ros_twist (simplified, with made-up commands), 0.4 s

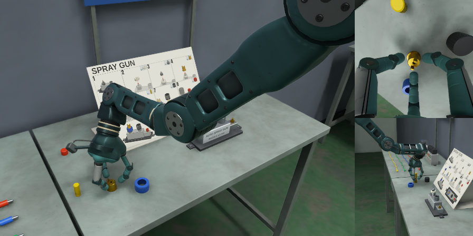R 526 21 886, 0 0 -100, 30 -95 0, 39, tips 0 -28 152, 23 13 153, -24 14 152. Base. Camera 0 394 1498, 52 -66 -54, -77 -64 4

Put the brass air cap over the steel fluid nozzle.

twist: {linear: {x: 0.000, y: 0.000, z: -0.034}, angular: {x: 0.00, y: 0.00, z: 0.00}}
gripper: {position: 0.025}
thumb: {thumb_x: 0.000, thumb_y: 0.013, thumb_z: 0.002}
index: {index_x: -0.015, index_y: -0.008, index_z: 0.000}
middle: {middle_x: 0.011, middle_y: -0.006, middle_z: 0.003}
cmd_vel: {linear: {x: 0.000, y: 0.000}, angular: {z: 0.000}}
